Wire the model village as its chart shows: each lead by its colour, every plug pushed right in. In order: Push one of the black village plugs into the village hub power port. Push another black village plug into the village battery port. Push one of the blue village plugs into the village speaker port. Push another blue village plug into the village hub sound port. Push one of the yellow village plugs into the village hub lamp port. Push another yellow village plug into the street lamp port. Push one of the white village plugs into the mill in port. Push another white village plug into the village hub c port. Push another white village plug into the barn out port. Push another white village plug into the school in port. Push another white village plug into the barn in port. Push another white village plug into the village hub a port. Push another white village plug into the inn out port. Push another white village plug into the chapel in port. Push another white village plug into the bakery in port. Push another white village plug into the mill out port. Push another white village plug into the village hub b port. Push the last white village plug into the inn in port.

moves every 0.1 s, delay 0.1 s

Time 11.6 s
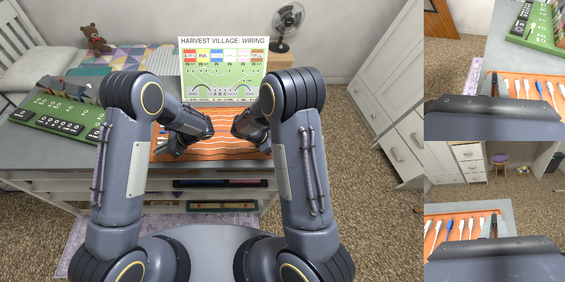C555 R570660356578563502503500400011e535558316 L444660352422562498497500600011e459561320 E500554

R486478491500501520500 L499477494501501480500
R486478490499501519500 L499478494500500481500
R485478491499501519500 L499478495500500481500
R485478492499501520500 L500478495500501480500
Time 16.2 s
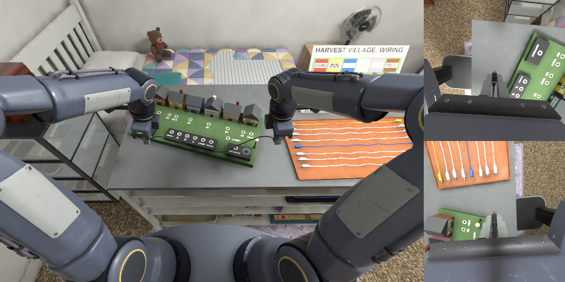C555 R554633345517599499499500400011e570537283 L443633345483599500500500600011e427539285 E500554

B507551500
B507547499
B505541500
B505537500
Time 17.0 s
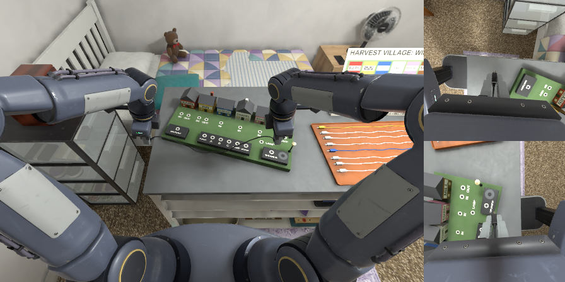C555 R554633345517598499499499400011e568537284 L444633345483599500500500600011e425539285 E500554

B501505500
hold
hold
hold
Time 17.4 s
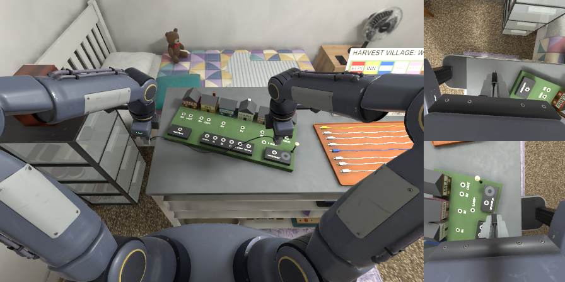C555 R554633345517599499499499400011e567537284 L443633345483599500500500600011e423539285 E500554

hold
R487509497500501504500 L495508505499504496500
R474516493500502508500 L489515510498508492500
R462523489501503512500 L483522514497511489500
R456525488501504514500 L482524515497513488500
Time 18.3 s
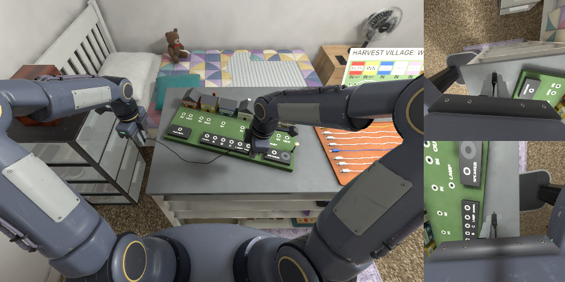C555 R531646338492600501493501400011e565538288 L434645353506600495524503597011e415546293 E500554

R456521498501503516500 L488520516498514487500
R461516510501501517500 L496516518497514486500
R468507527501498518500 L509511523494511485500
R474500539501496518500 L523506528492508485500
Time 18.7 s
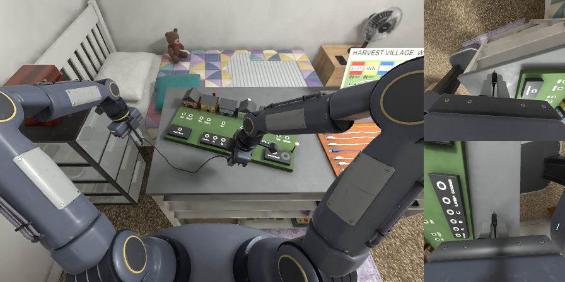C555 R513654337472596503489500401011e564542296 L429653359523597488543500590011e408556302 E500554

R478497547501495517500 L537501532491506485500
R480497548501495514500 L545497532492505485500
R481498545501497509500 L545498529495503490500
R482501541 L542500526498502496500
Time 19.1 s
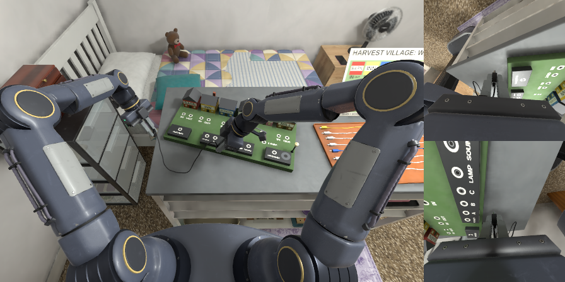C555 R503654353451587501495499400011e571553309 L442653370541588474552500585011e408571316 E500554

R481503540 L541502524
R482505538 L540504523
R488507528 L528508518
R494508517 L516509512
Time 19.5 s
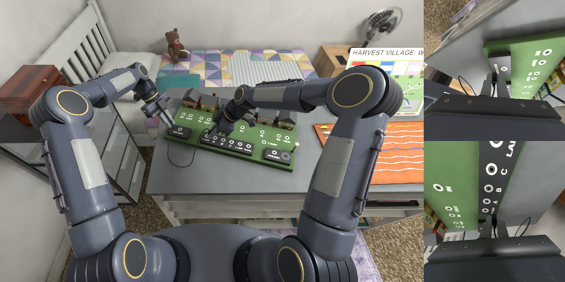C555 R496654369448585501496499400011e566561318 L459653380544586472554500584011e418578326 E500554

R500506507 L505507506
hold
R501502501
hold
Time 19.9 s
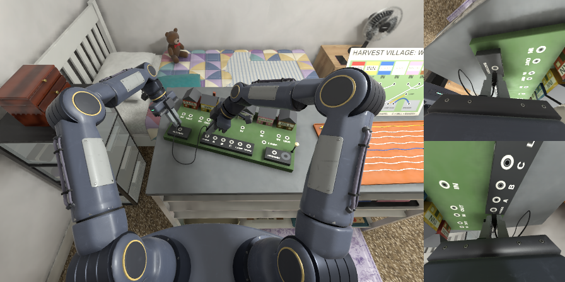C555 R494656373448585502496500400011e564564321 L463656383544586472554500584011e421581328 E500554

hold
hold
hold
hold
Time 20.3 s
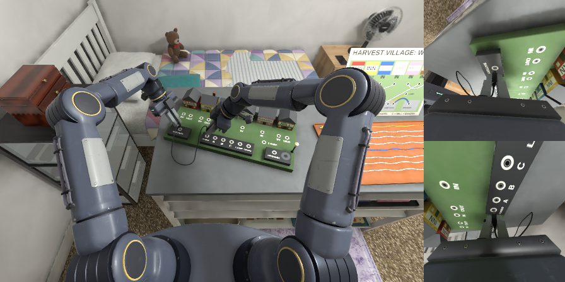C555 R494656373448586502496500400011e564564321 L463656383544586472554500584011e421581328 E500554

hold
hold
hold
R499503502 L500504502
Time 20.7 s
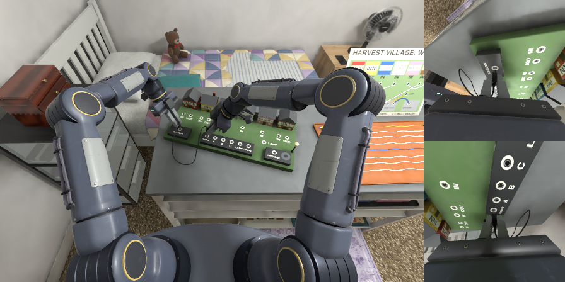C555 R494656373448586502496500400011e564564321 L463656383544586472554500584011e421581328 E500554

R498505502 L500506502
R499506502 L500507502
R500506502 L500507501
R500508502 L501508501
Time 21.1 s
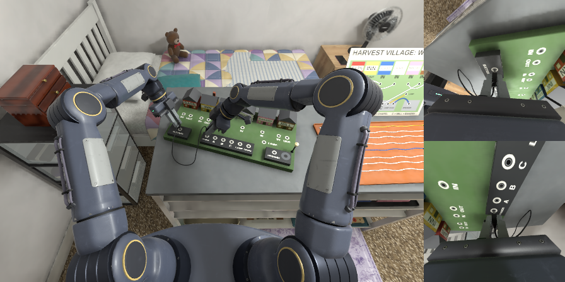C555 R494657373448586502496500400011e563565322 L463657383544586472554500584011e421582329 E500554

R500510501 L501510501
R500512501 L500513502
R500514501 L500514501
R500513501 L500513501
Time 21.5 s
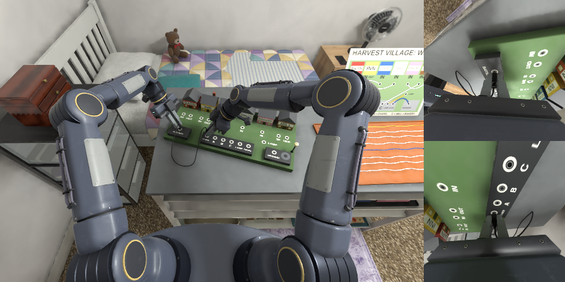C555 R494659374448585502496500400011e564566323 L463659383544585472554500584011e421583330 E500554

hold
hold
R500504501 L500505501
R500501501 L500501501
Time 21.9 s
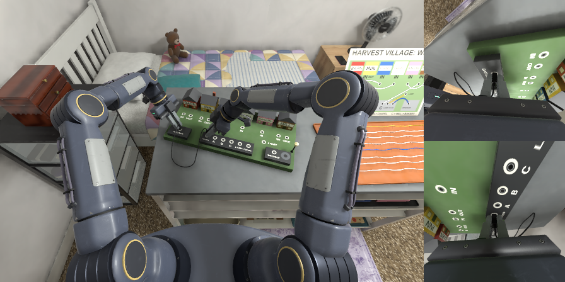C555 R494660374447585502496500400011e564567324 L463660383544585472554500584011e421584330 E500554

hold
hold
hold
R500501501500500500510 L500501501500500500510
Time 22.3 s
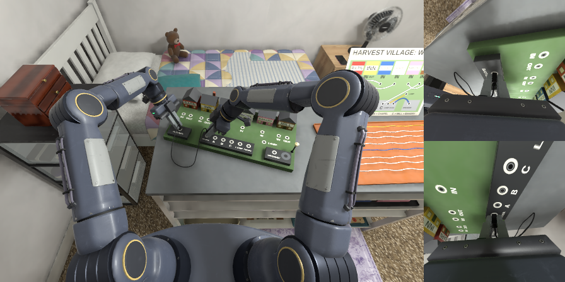C555 R494660373448585502496500400011e563567323 L463660383544586472554500584011e421583329 E500554

R500501501500500500507 L500501501500500500507
hold
hold
hold
hold
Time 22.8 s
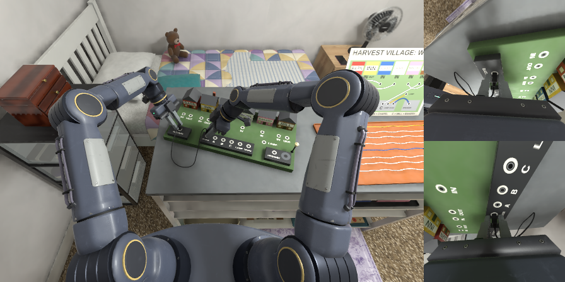C555 R494660373448585502496500400018e563566323 L463660383544586472554500584018e421583329 E500554

R502498501 L498497503
R506492501 L494489506
R510484501 L491480508
R512480501 L489472508500500501500
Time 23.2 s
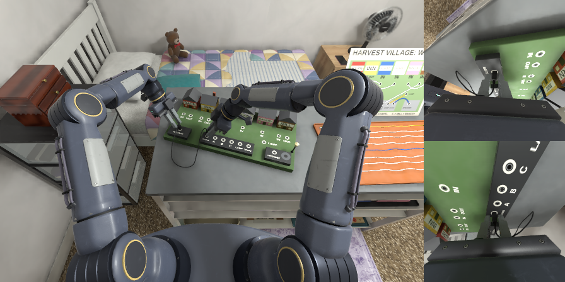C555 R495657373448586502496500400018e564565322 L461656384544586472554500584018e421583329 E500554

R512473501500500498500 L489464508502500504500
R511466500500500495500e495474479 L490455507504500507500
R511460500500500492500 L491455502505499509500
R512459500499500491500 L490462495505496511500
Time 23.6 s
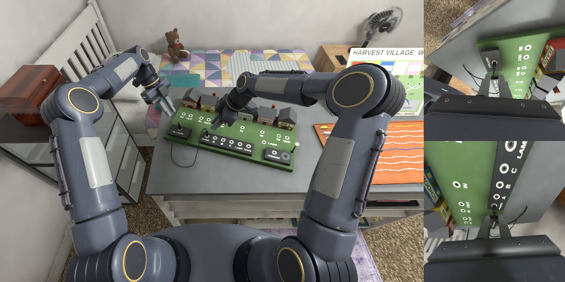C555 R500645373452588502496500400018e565559316 L457640386538589476553500585018e422577326 E500554

R519465498499500489500 L490475489505493512500
R527475495499499487500 L492486487504490513500
R536485493500499485500 L491494485504488513500
R542494492500499485500 L492498483503488513500
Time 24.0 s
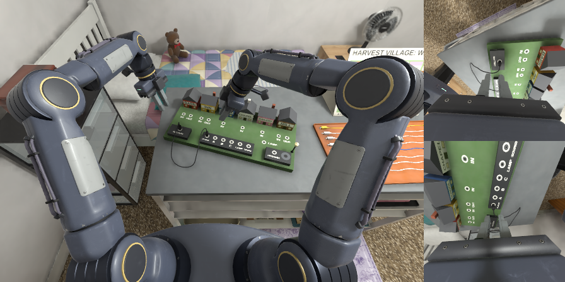C555 R509631371467594501497500400018e562550308 L453630382524596486543503590018e423563317 E500554

R545500490500499485500 L490499481503488513500
R547501489499499485500 L491500481504488513500
R548501489499499484500 L490500480504487513500
R547500490499500485500 L491500479503487513500
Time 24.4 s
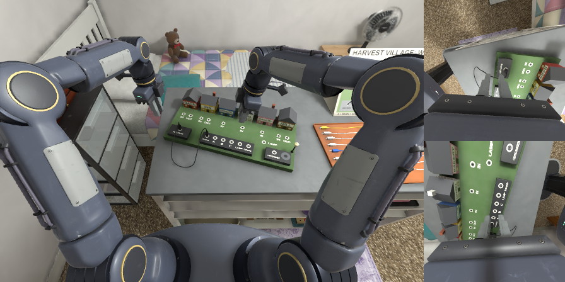C555 R527630367487599501498500400018e564546302 L449630374508600494526503596018e424552307 E500554

R547500490500500485500 L491500479503487513500
R547500490500499485500 L491500479503488513500
R541501491499499486500 L491499482503489512500
R533501493499499489500 L493500486502491509500
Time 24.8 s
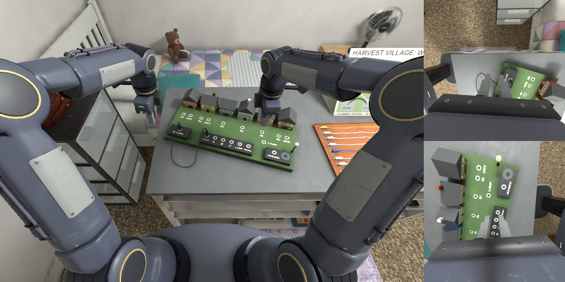C555 R549629362511599500499500400018e566542295 L445629364488599500506501600018e427543297 E500554

R521500496500499493500 L495501492501494506500
R510500499500500496500 L498501497
hold
hold
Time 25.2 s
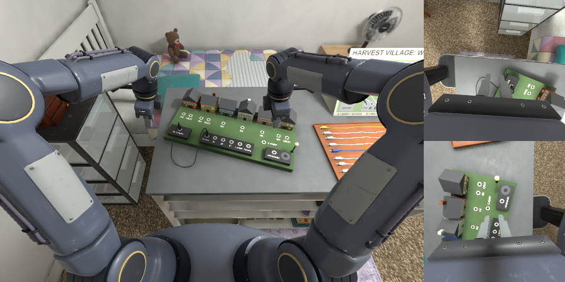C555 R554629360517598500499500400018e566541293 L444629361483599500500500600018e428542295 E500554

L500502501500500500500
hold
hold
B500499500
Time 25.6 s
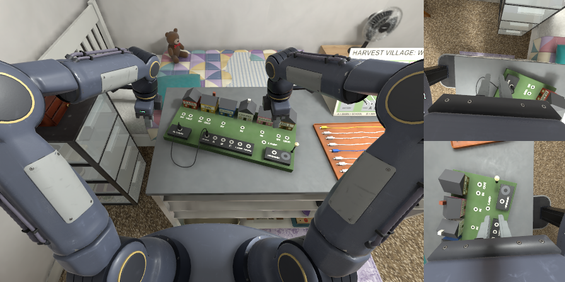C555 R554629360518598500499500400018e566541294 L444629361483599500500500600018e428542295 E500554

B499495500
R500502501 B498488500
B497481500
B497475500
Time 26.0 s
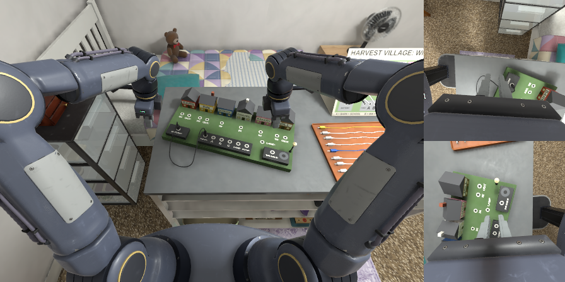C555 R554629360518598500499500400018e566541293 L444629361483599500500500600018e428542295 E500554

B496469500
B495463500
B494458500
B493452500
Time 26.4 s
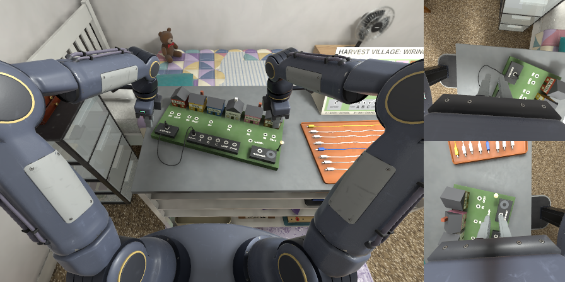C555 R554629360518598500499500400018e564541294 L444629361483599500500500600018e426542295 E500554

B493446500
B492443500
B492438500
B491435500
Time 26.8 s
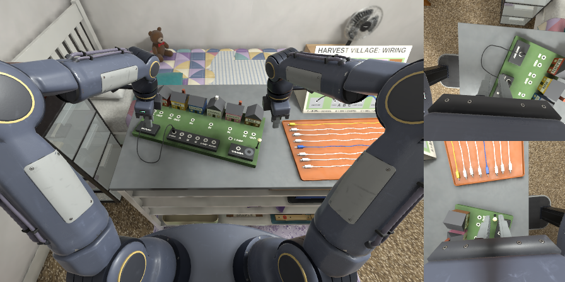C555 R554629360518598500499500400018e563541294 L444629361483599500500500600018e425542295 E500554

B491432500
B490428500
B490427500
B489423501
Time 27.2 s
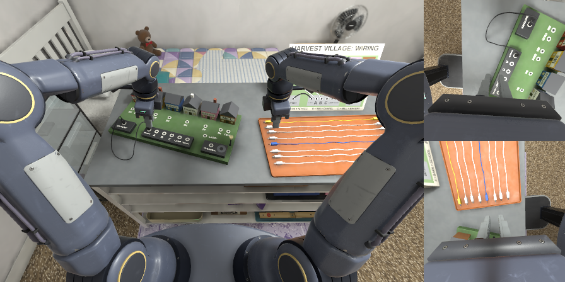C555 R554629360518598500499500400018e562541294 L444629361483599500500500600018e424542295 E500554

B489422500
B489424500
B489422500
B489424500
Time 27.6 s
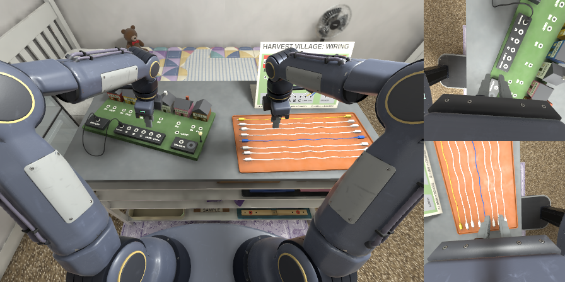C555 R554629360518598500499500400018e566541294 L444629361483599500500500600018e428542295 E500554

B489424500
B490427500
B490427500
B491431500
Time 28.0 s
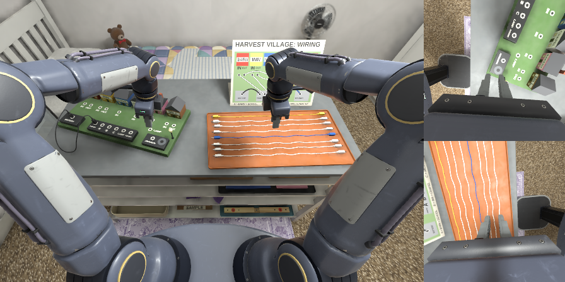C555 R554629360518598500499500400018e562541294 L444629361483599500500500600018e424542296 E500554

B491435500
B492440500
B492444500
B493448500
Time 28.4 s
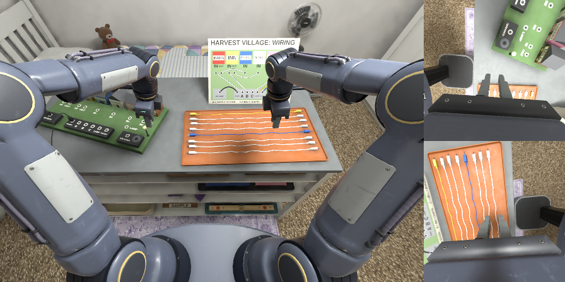C555 R554629360517598500499500400018e563541294 L443629361483598500500500600018e425542296 E500554

B493451500
B494458500
B495464500
B496470500
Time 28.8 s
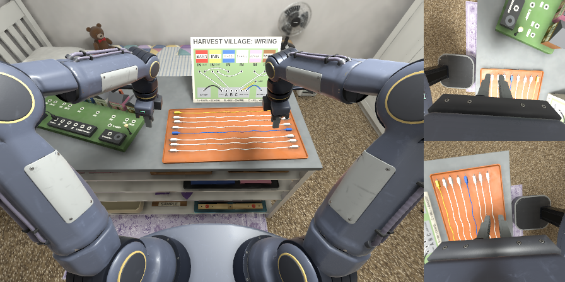C555 R554629360517598500499500400018e564541294 L444629361483598500500500600018e426542295 E500554

B496476500
B497482500
B498488500
hold
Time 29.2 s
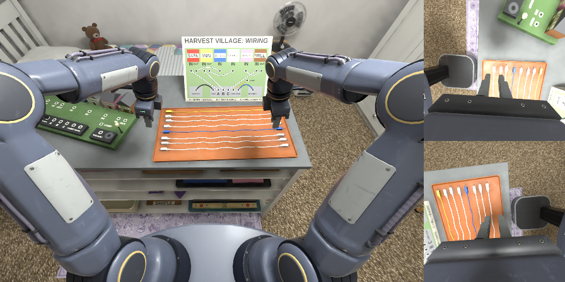C555 R554629360517598500499500400018e565541294 L443629361483598500500500600018e427542295 E500554

hold
hold
R505508508500500495500 L500508506500500505500
R511516515500499489500 L502516512500500511500
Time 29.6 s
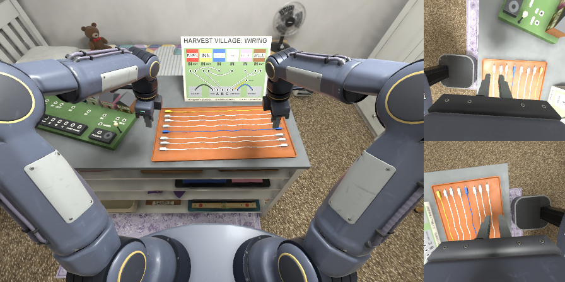C555 R554629360518598500499500400018e566541294 L444629361482598500500500600018e428542295 E500554

R515523521500499484500 L502523518499499516500
R517525524500499482500 L502525520499499519500
R518525524501499481500 L502526520500499520500
R518525525501499480500 L503525520500499519500
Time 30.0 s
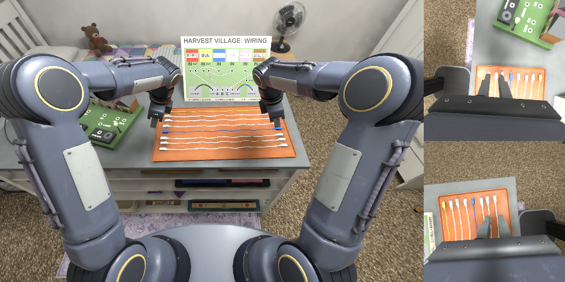C555 R560638369539592500500500400018e560546303 L444638368460592499499501600018e437547305 E500554

R518524525501499480500 L502525520500499519500
R517525525500499480500 L502525521500500520500
R517524524500499481500 L503524521500500519500
R517525525501499480500 L504525521500500519500
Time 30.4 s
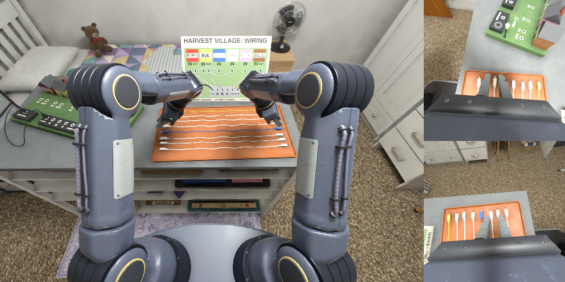C555 R568647378563577501502500400018e549556316 L445647376437577499498500600018e452558318 E500554

R517524525501499480500 L503525520500499520500
R515524524501499481500 L503525519499499519500
R513527520500499485500 L503527517499499515500
R509528514500499489500 L502528512500500511500
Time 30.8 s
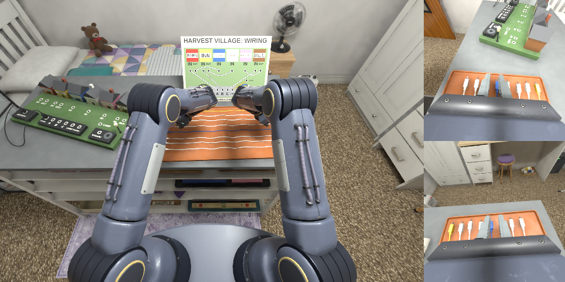C555 R574657387582558502503500400018e538572327 L447657383419558497496501600018e467576328 E500554

R505527508500499494500 L501526507
R501521504 L500521503
R500511502 L499512502
R500506501500500500500 L500506501
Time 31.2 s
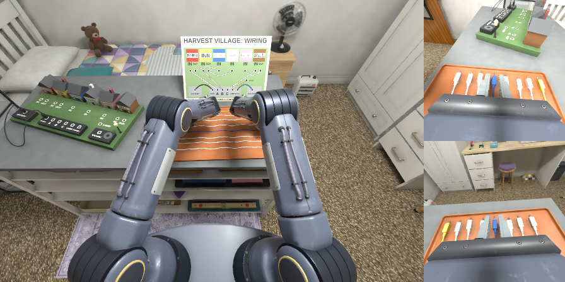C555 R576666390586551503504500400018e535584332 L447666385415552497496500600018e472588332 E500554

L500502501500500500500
hold
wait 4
L501501502
hold
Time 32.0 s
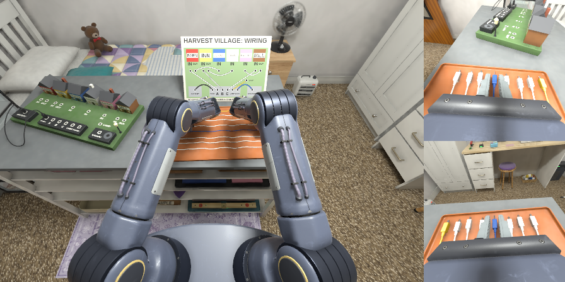C555 R576666390586551503504500400018e535584333 L447666385415552497496500600018e472589332 E500554

hold
L500502501
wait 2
R498504502 L496504502
R497507502 L493507502500500501500
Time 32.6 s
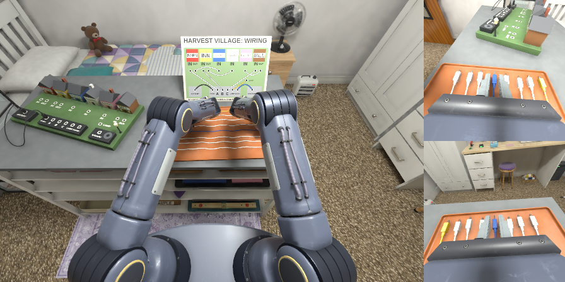C555 R576666390586551503504500400018e535584333 L447666386415552497496500600018e472589332 E500554

R498509502 L494509502
R499510501 L498510501
R500511501 L500511501
R500511501 L500512501
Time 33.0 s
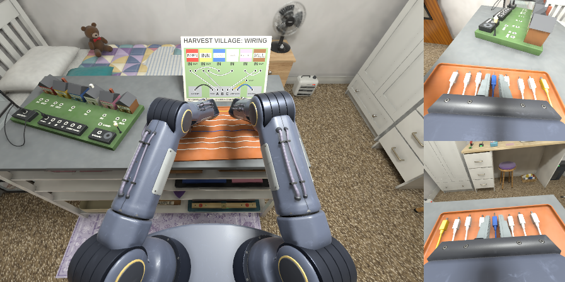C555 R576669390586551503503500400018e534586333 L445669386414551497496500600018e472591333 E500554

R500508501 L500508501
hold
hold
hold
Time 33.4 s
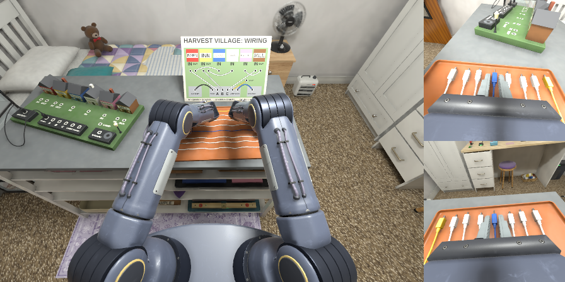C555 R576671390586551503503500400018e534588334 L445671386414551497496500600018e472593333 E500554

R500502501500500500482 L500502502500500500482
hold
L500502501
hold
hold
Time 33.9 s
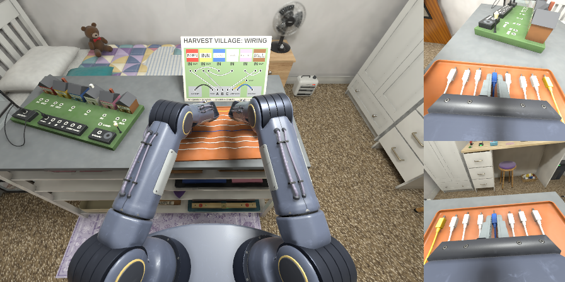C555 R576671390586551503503500400011e534588334 L445671386414551497496500600011e472593333 E500554

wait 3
R499493502 L501492501
R497483500500500501500 L502482500499500499500
R493475491500500506500 L501475492500500494500
R490474481500501511500 L499475483500500489500
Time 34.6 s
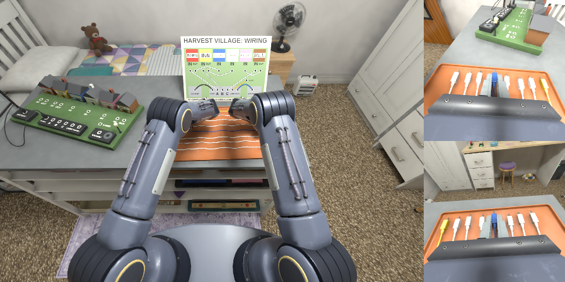C555 R575666390585552503504500400011e534585333 L446666385415552497497500600011e472590332 E500554

R486474472499501515500 L497475476500501484500
R484477467499501518500 L497476471500501482500
R483478465499501519500 L496477469500500481500
R484478465499502519500 L497478469500500480500
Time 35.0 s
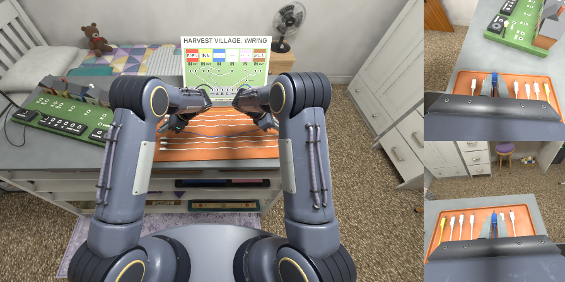C555 R569656378572570503503501400011e541566324 L445656375428570499498500600011e462568325 E500554

R483477464499502520500 L497477469500500480500
R483477464499501520500 L497477468500501480500
R483478466499501520500 L497477469499501481500
R483477466499501520500 L497477469499500481500
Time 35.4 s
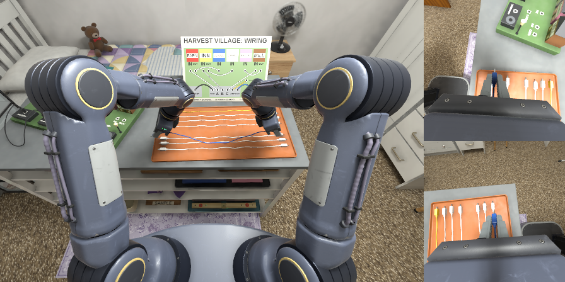C555 R562646363550587502501501400011e553549308 L444646361451587500499500600011e445550310 E500554

R482477465499501520500 L497477469500500480500
R483476465499501519500 L498476470500500481500
R486481472499501515500 L498481476500501484500
R490486481499501512500 L499486483499501488500
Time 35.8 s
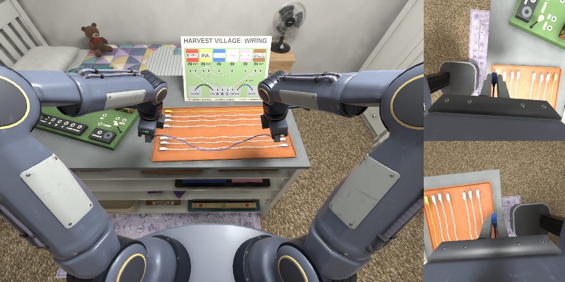C555 R555636349525597501500501400011e565539291 L443635349475597500500500600011e430540292 E500554

R494494491 L499494492499500494500
R498499498499500503500 L500499498
hold
hold
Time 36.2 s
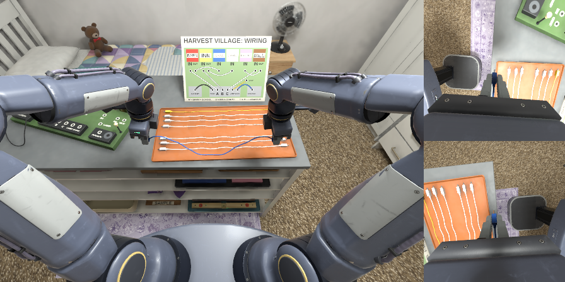C555 R553633345517599500500500400011e568537283 L442633345483599499500501600011e425538284 E500554

hold
hold
hold
R501501501
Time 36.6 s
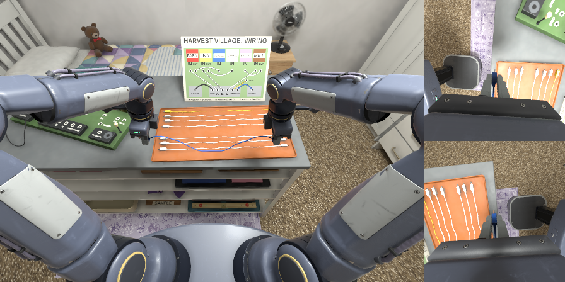C555 R553633345517599500500500400011e569537283 L442633345483599499500501600011e425538284 E500554

hold
R501502501
hold
hold
